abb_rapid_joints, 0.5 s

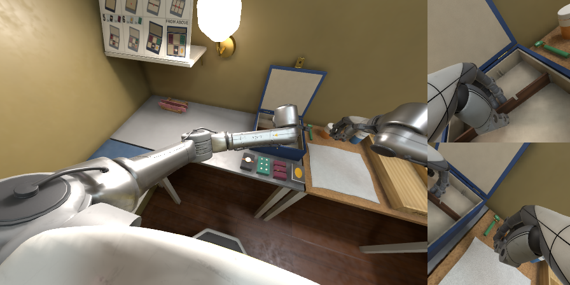R joints 51 80 -63 118 50 -53 59, 642 -368 144, 0 0 -100, 100 8 0, 0, tips 21 63 125, 25 79 135, 7 62 135, -12 52 128. L joints 58 1 -58 72 13 -77 68, 707 -158 64, 8 -4 -100, -99 11 -9, 17, tips 16 -34 134, 26 -68 135, 7 -67 135, -11 -43 68. Torso joints 691. Base. Camera 129 18 604, 60 18 -78, 28 -96 0
T_ROB_R: MoveAbsJ [51.3,80.3,-63.3,117.7,50.4,-53.0,58.6], vmax, fine, tool0;
T_ROB_R: g_MoveTo 0.0;
T_ROB_R: Set_thumb [21.3,62.6,125.1];
T_ROB_R: Set_index [24.6,78.8,135.2];
T_ROB_R: Set_middle [6.9,61.6,135.3];
T_ROB_R: Set_ring [-12.3,51.7,128.5];
T_ROB_L: MoveAbsJ [58.3,1.3,-58.4,72.5,13.0,-77.4,67.6], vmax, fine, tool0;
T_ROB_L: g_MoveTo 17.0;
T_ROB_L: Set_thumb [15.8,-34.0,134.4];
T_ROB_L: Set_index [25.7,-67.7,135.2];
T_ROB_L: Set_middle [6.8,-66.7,135.1];
T_ROB_L: Set_ring [-10.5,-43.2,68.5];
Set_torso [691.0];
Set_base [0.0,0.0,0.0];

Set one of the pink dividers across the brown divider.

T_ROB_R: Set_thumb [21.0,62.6,125.1];
T_ROB_R: Set_middle [6.9,61.7,135.4];
T_ROB_R: Set_ring [-12.3,51.9,128.7];
T_ROB_L: MoveAbsJ [59.0,1.6,-57.5,73.7,13.6,-78.9,67.0], vmax, fine, tool0;
T_ROB_L: g_MoveTo 16.8;
T_ROB_L: Set_thumb [15.8,-33.8,134.5];
T_ROB_L: Set_index [26.1,-67.1,135.2];
T_ROB_L: Set_middle [6.8,-66.6,135.2];
T_ROB_L: Set_ring [-10.5,-43.5,70.6];
